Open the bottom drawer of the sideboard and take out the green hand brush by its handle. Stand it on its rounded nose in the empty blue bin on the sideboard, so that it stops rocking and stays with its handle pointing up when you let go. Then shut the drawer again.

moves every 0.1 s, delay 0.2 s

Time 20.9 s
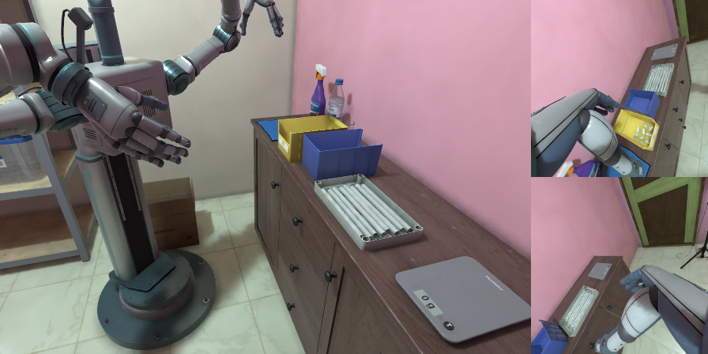C530 R461545376565549558549532419093t515490622i521603619m504605623r487605619l472601598e341554383 L498521516500600500407500536093t515510622i521397619m504395623r487394619l472398598e464533587

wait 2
Li501500500r500508502l500502501
Li502500500m501500500r500536501l501519507
Li502500500m502500500r501558485l504543503
Lr503560464l509560482
Lr504538462l509548467
Lr503516473
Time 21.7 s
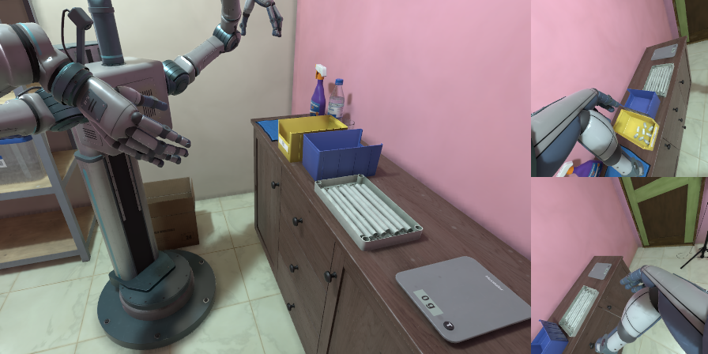C530 R461545376565549558549532419093t515490622i521603619m504605623r487605619l472601598e341554383 L498521516500600500407500536093t515510622i523397619m505395623r487430620l473419605e464533587

Lr501504488l502505487
Lt500499500i500501500m500501500r500501494l502502494
L500503497499500502500t500488500i500511503m500512500
L500508491496499504500
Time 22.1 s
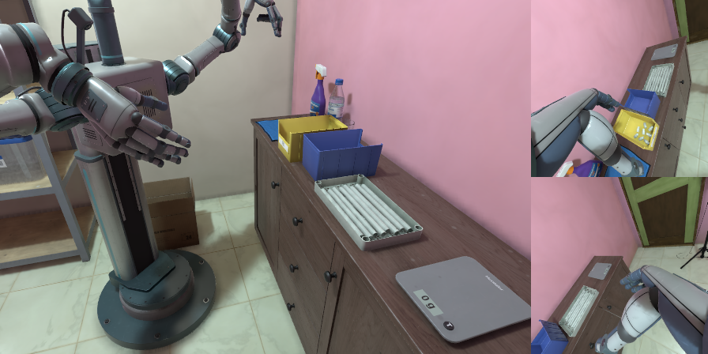C530 R461545376565549558549532419093t515490622i521603619m504605623r487605619l472601598e341554383 L498521516500600500407500536093t515510622i523397619m506395623r491468581l481466574e464533587

L501514484493498508500t500489500m500511500
L501520478491498511500t500488500i500512502m500511500
L501524475490497513500t500489500i500511501m500512500
L501525473489497514500t500491500m500510500
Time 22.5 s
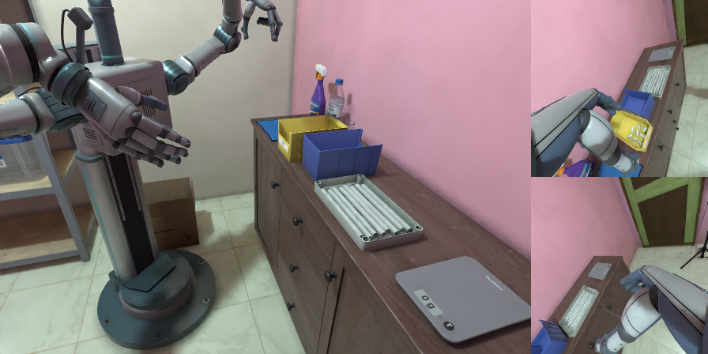C530 R461545376565549558549532419093t515490622i521603619m504605623r487605619l472601598e341554383 L498524512494600494406496535076t515498622i523407622m506407623r491468579l482468571e465534587

L500526472488497514500t500494500i500504500
L500526473488497514500t500501500i501500500m500501500
L501526473488497514500t500494499i500506500m500506499r500501497l501500498
L500527473488497514500t500499500i500502500m501501500r500501499l501500500
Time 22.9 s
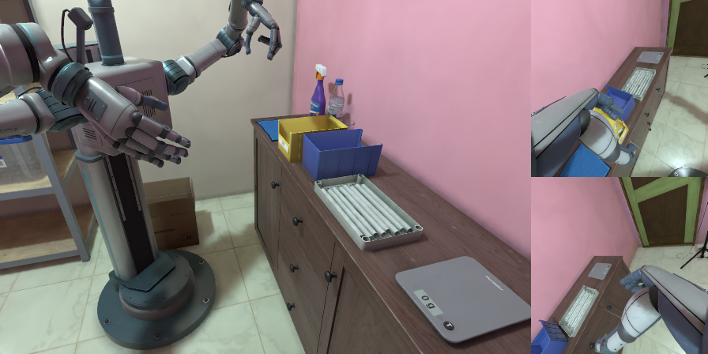C530 R461545376565549558549532419093t515490622i521603619m504605623r487605619l472601598e341554383 L498535499474594478407482533053t515487622i523418623m506419623r491468579l482468571e468537586

L500527473488496514500t500495499i500503500m500503499
L501527473488496514500t500501500i500499500m500498500l500500501
L501527475488496514500
L501528477488495514500e504515501
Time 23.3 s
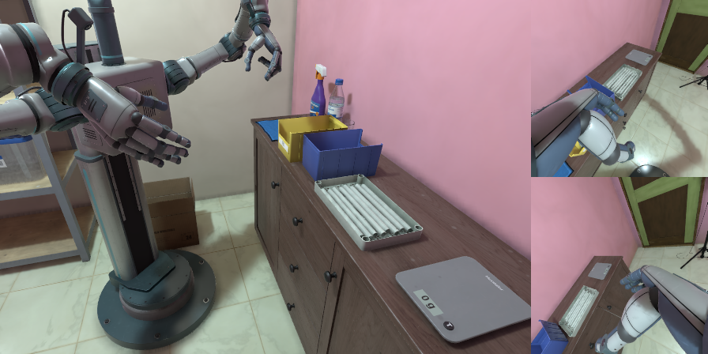C530 R461545376565549558549532419093t515490622i521603619m504605623r487605619l472601598e341554383 L497546486456581461411468533047t515484622i524421623m506422623r491469578l482468570e470542586

L502528478488495514500e504516501
L502528480489494513500
L503528482490493513500
L502529483489493513500
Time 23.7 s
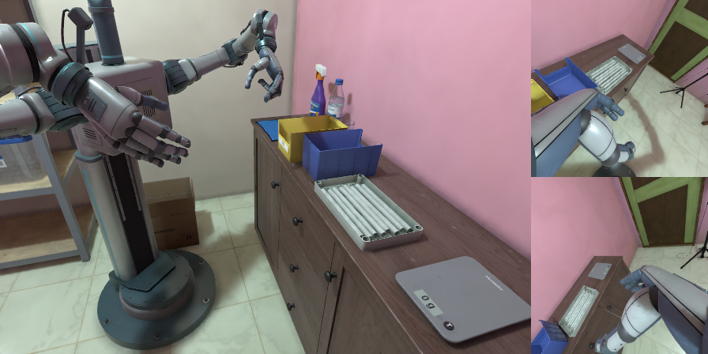C530 R461545376565549558549532419093t515490622i521603619m504605623r487605619l472601598e341554383 L497557475444562445417455534049t515485622i524420623m506420623r491469578l481468570e472548586

L503529485489492512500
L504529487490491513500
L505529488491491513500
L505530489491491512500
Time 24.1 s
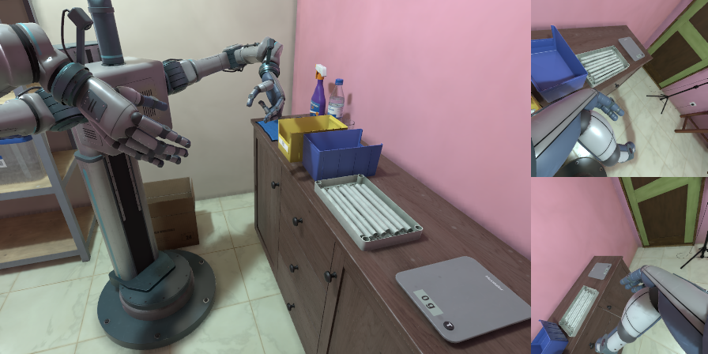C530 R461545376565549558549532419093t515490622i521603619m504605623r487605619l472601598e341554383 L498569467440541431424444533049t515485622i524420623m506420623r491469578l481468570e472552587

L505530491491490512500
L505530493491489512500
L505530494491489512500
L506531495492488512500
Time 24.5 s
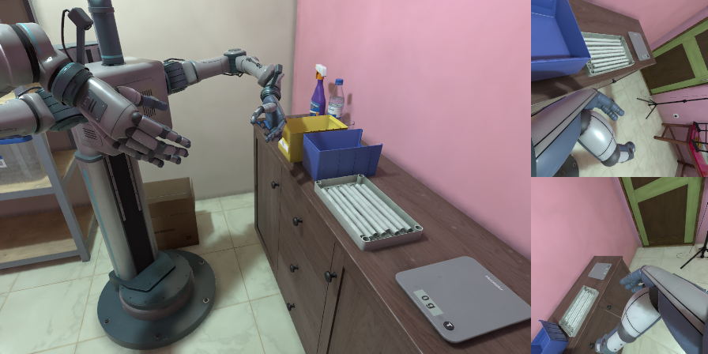C530 R461545376565549558549532419093t515490622i521603619m504605623r487605619l472601598e340554383 L501582462445520419431435531049t515485622i524420623m506420623r491469578l481468570e472557588

L506530496493488512500
L505530496493488512500
L504530496494487511500
L504530496495486510500
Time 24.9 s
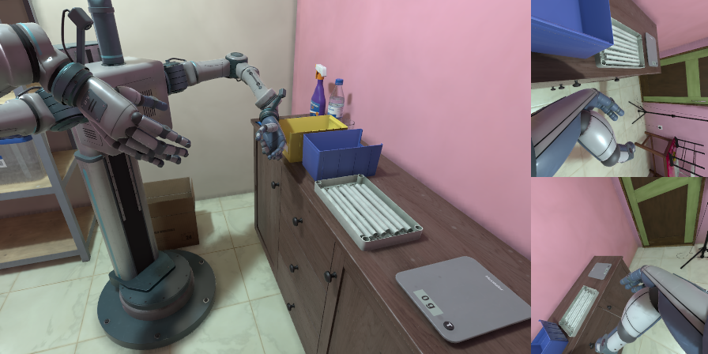C530 R461545376565549558549532419093t515490622i521603619m504605623r487605619l472601598e341554383 L504594459458500409439426529049t515485622i524420623m506420623r491469578l481468570e473561587

L503531496495486510500
L503530497495486509500
L502530496496485509500
L501530496497485508500e512501483
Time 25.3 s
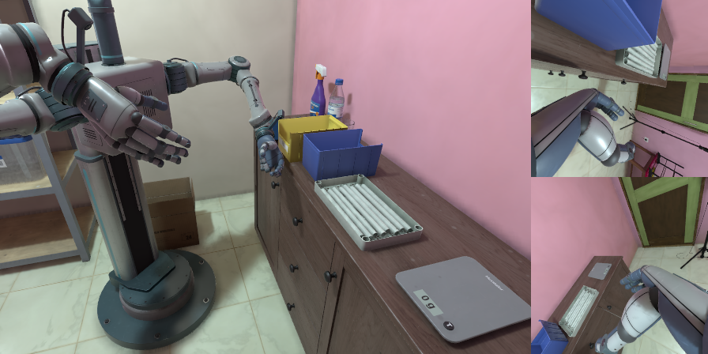C530 R461545376565549558549532419093t515490622i521603619m504605623r487605619l472601598e341554383 L506607457478487403446419524049t515485622i524420623m506420623r491469578l481468570e475564585

L501529496497485508500e512503482
L501530497498484508500e512506480
L500531498499483507500e512508478
L499530497500483507500
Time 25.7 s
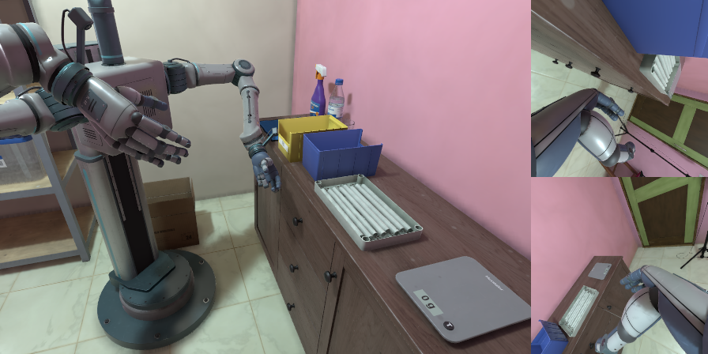C530 R461545376565549558549532419093t515490622i521603619m504605623r487605619l472601598e341554383 L508620455501480402452414517049t515485622i524420623m506420623r491469578l481468570e479567578

L498529497500483507500
L497530497501482507500
L497529497502482506500
L497529496502482506500
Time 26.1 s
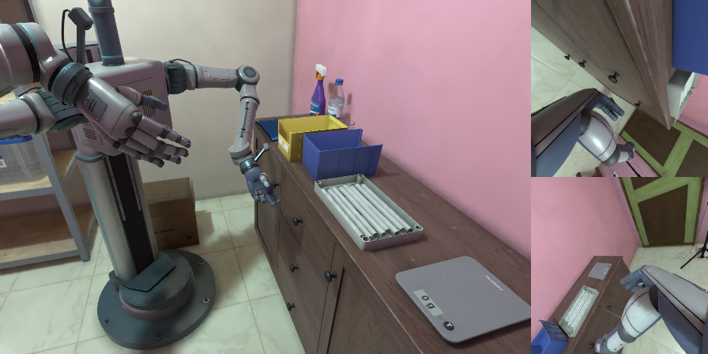C530 R461545376565549558549532419093t515490622i521603619m504605623r487605619l472601598e341554383 L508633454528480406458409507049t515485622i524420623m506420623r491469578l481468570e484571568

L498529496502482506500
L498529496502482506500
L497529496501482506500
L497529496501482506500
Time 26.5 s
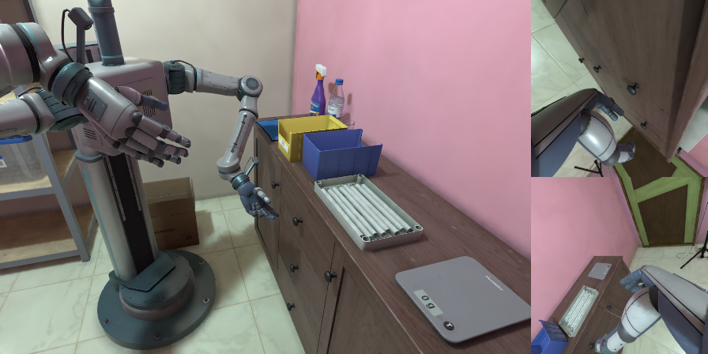C530 R461545376565549558549532419093t515490622i521603619m504605623r487605619l472601598e341554383 L508646452553486416466406494049t515485622i524420623m506420623r491469578l481468570e487578554

L498529495502482506500
L498528495502482506500
L498528495502483506500
L498528495502483507500
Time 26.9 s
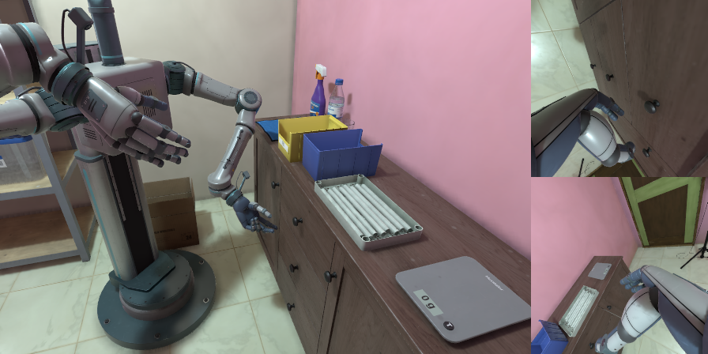C530 R461545376565549558549532419093t515490622i521603619m504605623r487605619l472601598e341554383 L507659451575493434478404485049t515485622i524420623m506420623r491469578l481468570e486587540

L499529495501482507500
L499529494501482506500
L499528494502483506500
L499527495502484506500
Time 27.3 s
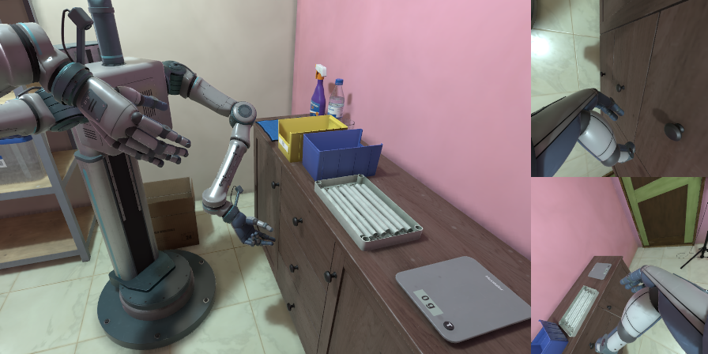C530 R461545376565549558549532419093t515490622i521603619m504605623r487605619l472601598e341554383 L507672450590502456492403478049t515485622i524420623m506420623r491469578l481468570e480596527

L499523496501487505500
L499516497501490504500
L500509498500494503500
L500504499500498501500
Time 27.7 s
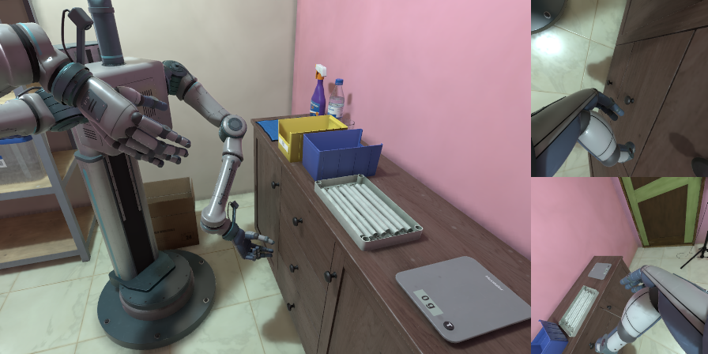C530 R461545376565549558549532419093t515490622i521603619m504605623r487605619l472601598e341554383 L507684449597510479505403476049t515485622i524420623m506420623r491469578l481468570e472604516

hold
hold
hold
R500501500 L500500500
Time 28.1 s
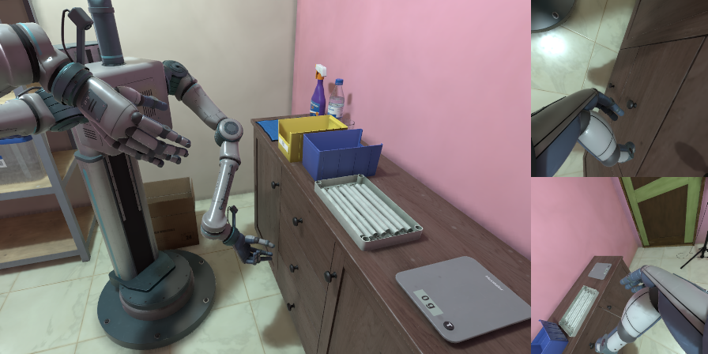C530 R461545376565549558549532419093t515490622i521603619m504605623r487605619l472601598e341554383 L507687448598513484509403476049t515485622i524420623m506420623r491469578l481468570e469606513

R500504500e500504500 L500504500e500506502
R500509500e500509500 L500509500e500510502
R500512500e500513500 L500513500e500513501
R500516500e500516500 L500515500e500516500
R500520500e500520500 L500520500e499520500
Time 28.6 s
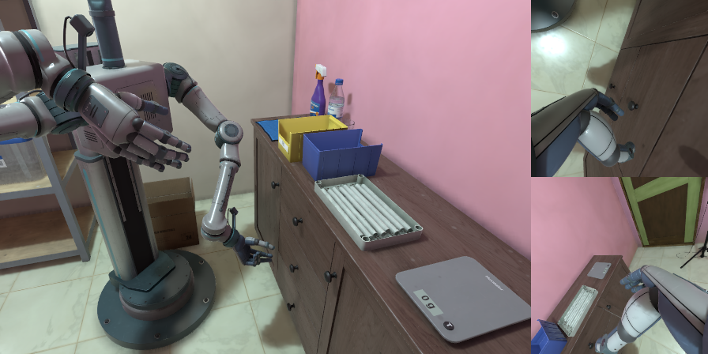C530 R461548376565549558549532419093t515490622i521603619m504605623r487605619l472601598e340556383 L507690448598513484509403476049t515485622i524420623m506420623r491469578l481468570e469608514

R500523500e499521500 L500524500e498522499
R500525500e498522500 L500526500e497523499
R500522500e499521500 L500522500e499521500
R500521500e500520500 L500520500e500520500
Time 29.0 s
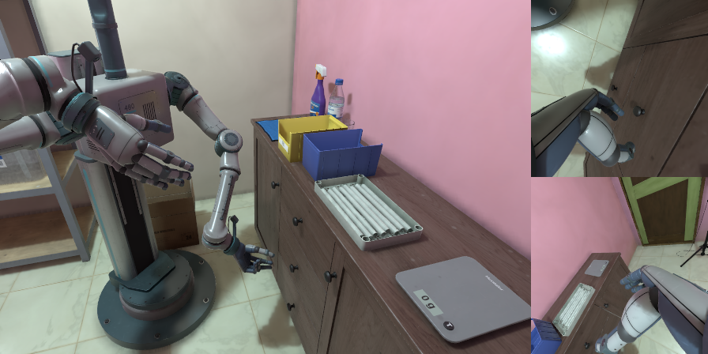C530 R461557376565549558549532419093t515490622i521603619m504605623r487605619l472601598e340565383 L507699448598513484509403476049t515485622i524420623m506420623r491469578l481468570e468616514

R500521500e500520500 L500521500e500521500
R500521500e500521500 L499521500e500521500
R500521500e500521500 L500521500e500521500
R500520500e501521500 L500520500e501520500
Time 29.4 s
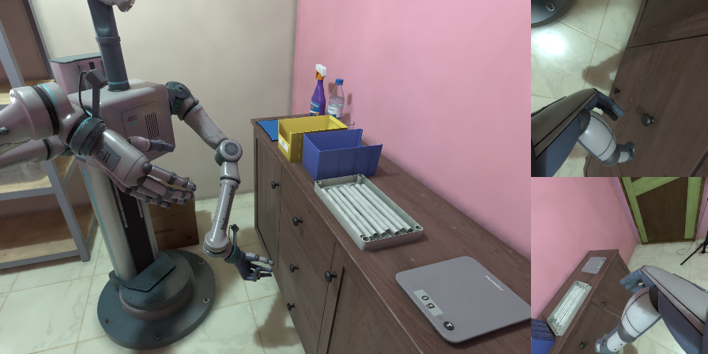C530 R461567376565549558549532419093t515490622i521603619m504605623r487605619l472601598e340574383 L507709448598513484509403476049t515485622i524420623m506420623r491469578l481468570e468626513

R500519500e501521500 L500520500e501520500
R500522500e500521500 L500521500e500521500
R500521500e500520500 L500520500e500521501
R500519500e500520500 L500520500e501520501
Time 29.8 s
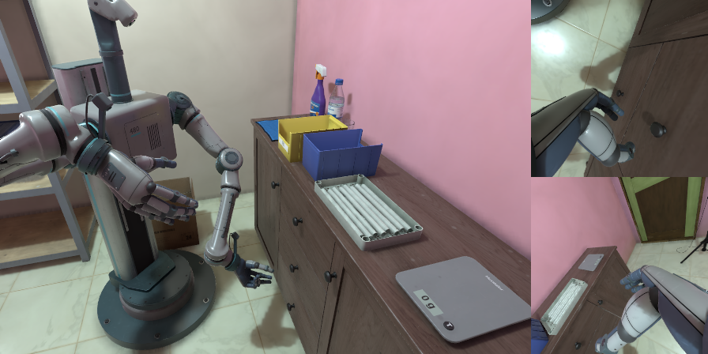C530 R461576376565549558549532419093t515490622i521603619m504605623r487605619l472601598e340583383 L507718448598513484509403476049t515485622i524420623m506420623r491469578l481468570e468635513

R500520500e500521500 L500521500e500521500
R500521500e500521500 L500520500e500521500
R500522500e500521500 L500521500e500521500
R500521500e500521500 L500521500e500521500
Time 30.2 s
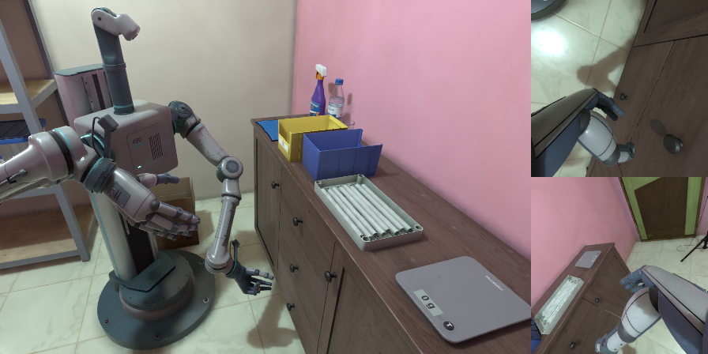C530 R461585376565549558549532419093t515490622i521603619m504605623r487605619l472601598e340592383 L507727448598513484509403476049t515485622i524420623m506420623r491469578l481468570e468644513

R500520500e500521500 L500520500e500520500
R500520500e500520500 L500520500e500520500
R500521500e500520500 L500521500e500520500
R500520500e500521500 L500521500e500521500
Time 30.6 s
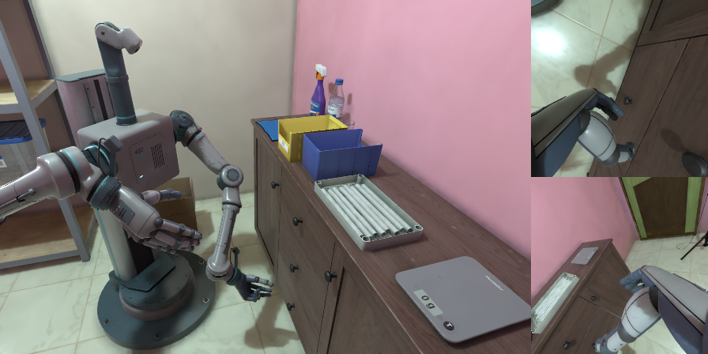C530 R461594376565549558549532419093t515490622i521603619m504605623r487605619l472601598e340601383 L507736448598513484509403476049t515485622i524420623m506420623r491469578l481468570e468653513

R500520500e500520500 L500520500e501520500
R500520500e500520500 L500520500e500520500
R500519500e501520500 L500519500e500520500
R500520500e500520500 L500520500e500520500
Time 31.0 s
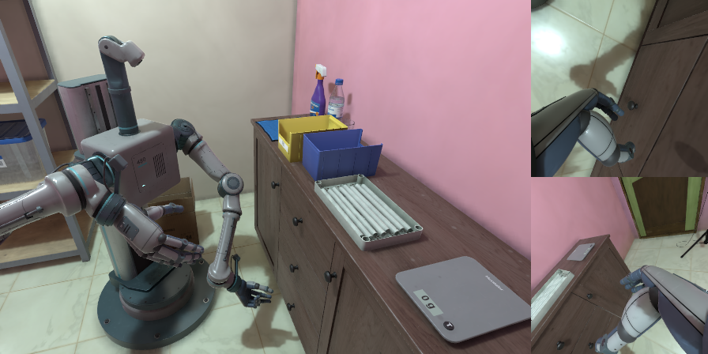C530 R461603376565549558549532419093t515490622i521603619m504605623r487605619l472601598e340610383 L507745448598513484509403476049t515485622i524420623m506420623r491469578l481468570e468662513

R500520500e500520500 L500520500e501520500
R500520500e500521500 L500520500e501521500
R500519500e501521500 L500519500e501520501
R500516500e502519500 L500516500e503518502
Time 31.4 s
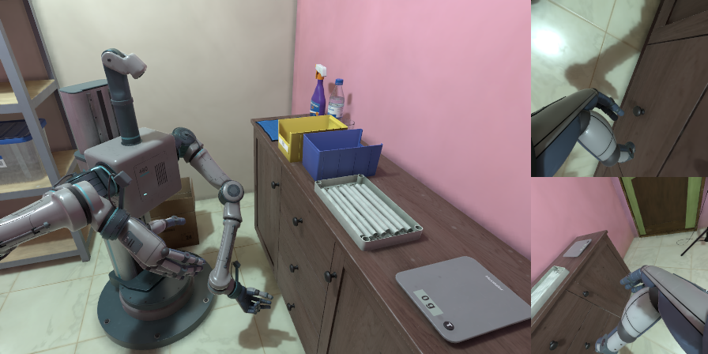C530 R461612376565549558549532419093t515490622i521603619m504605623r487605619l472601598e340619383 L507754448598513484509403476049t515485622i524420623m506420623r491469578l481468570e468671513

R500512500e502515500 L500512500e503514501
R500507500e501509500 L500507500e501508501
hold
hold
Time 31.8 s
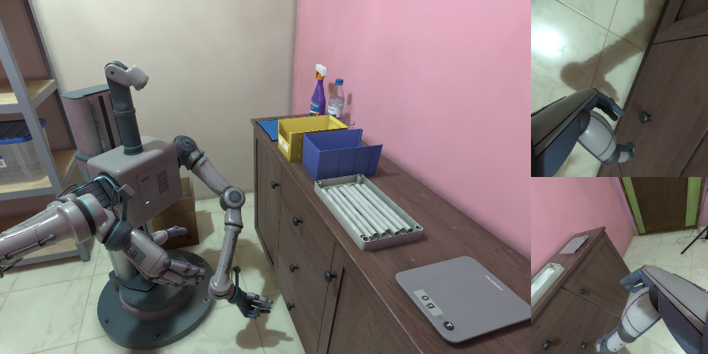C530 R461618376565549558549532419093t515490622i521603619m504605623r487605619l472601598e341627383 L507760448598513484509403476049t515485622i524420623m506420623r491469578l481468570e469679514

L500502500
hold
hold
L508505503
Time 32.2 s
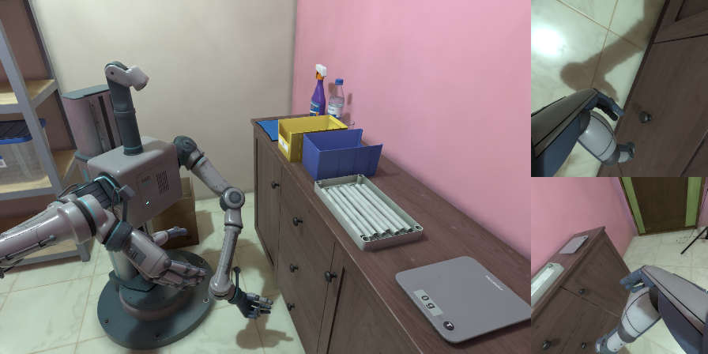C530 R461619376565549558549532419093t515490622i521603619m504605623r487605619l472601598e341628383 L507760448598513484509403476049t515485622i524420623m506420623r491469578l481468570e469679514

L516511506
L522515508
L525517508
L526516508
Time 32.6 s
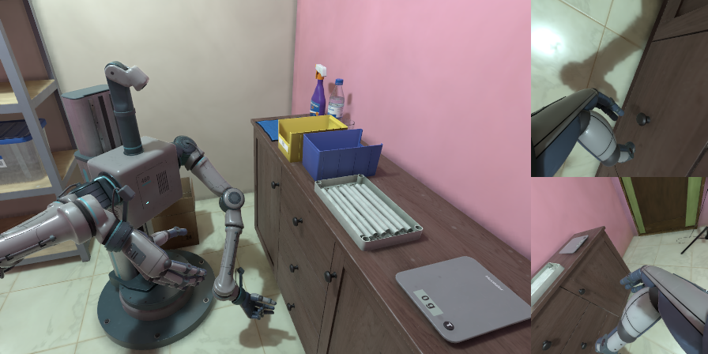C530 R461619376565549558549532419093t515490622i521603619m504605623r487605619l472601598e341628383 L512763450598513484509403476049t515485622i524420623m506420623r491469578l481468570e468680514

L524515508
L520510506
L515505505
L512502504
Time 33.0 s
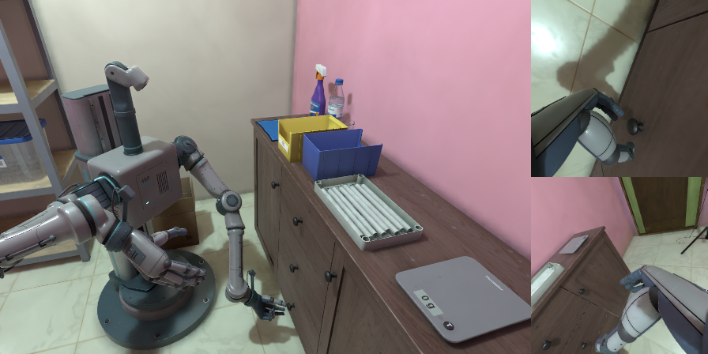C530 R461619376565549558549532419093t515490622i521603619m504605623r487605619l472601598e341628383 L523770453598512484508403476049t515485622i524420623m506420623r491469578l481468570e465683514

L512501504
L512501503
L510500502
L506500502
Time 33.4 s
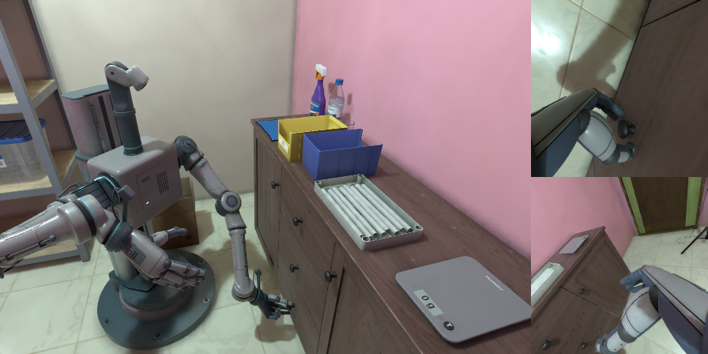C530 R461619376565549558549532419093t515490622i521603619m504605623r487605619l472601598e341628383 L528771455598513484509403476049t515485622i524420623m506420623r491469578l481468570e465684513

hold
hold
Lt500495500i501504500m500504500
hold
Lm500505500
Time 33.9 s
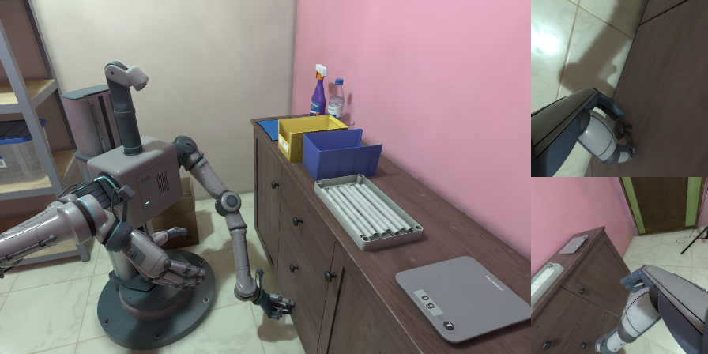C530 R461619376565549558549532419093t515490622i521603619m504605623r487605619l472601598e340628383 L530771456598514484509403476049t515485622i523421623m506420623r491469578l481468570e465684513

Li500505500m500504500
Lm500504500
Lt500497500m500504500
Lt500496500i500506500m500504500
